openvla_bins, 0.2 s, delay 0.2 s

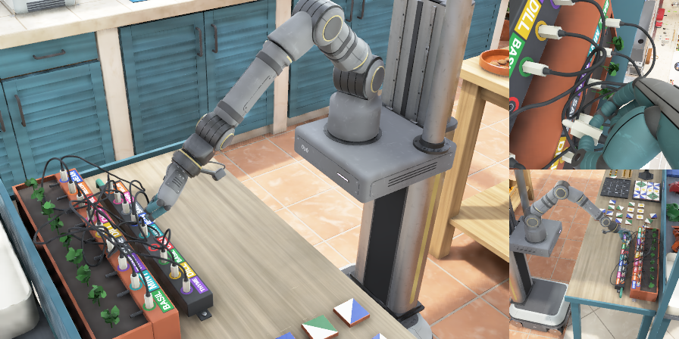R -219 88 1171, -71 52 47, -14 56 -82, 4, tips 15 26 91, 16 46 91, 5 38 53. Base. Camera 841, 0 -84 -54

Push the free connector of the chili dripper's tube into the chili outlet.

128 138 134 128 128 128 0 127 126 130 127 130 130 128 128 128 128 128 128
